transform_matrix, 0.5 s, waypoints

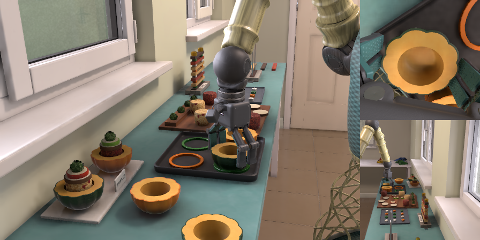R 635 -23 35, 0 0 -100, 9 -100 0, 112. Camera 1085 738 431, -36 -88 -32, -92 39 -4
matrix: 0.996 0.088 -0.001 0.635 0.088 -0.996 -0.001 -0.023 -0.001 0.001 -1.000 0.035; gripper: 0.112

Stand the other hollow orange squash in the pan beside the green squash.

matrix: 0.997 0.075 -0.005 0.661 0.075 -0.997 -0.001 -0.013 -0.005 0.001 -1.000 0.069
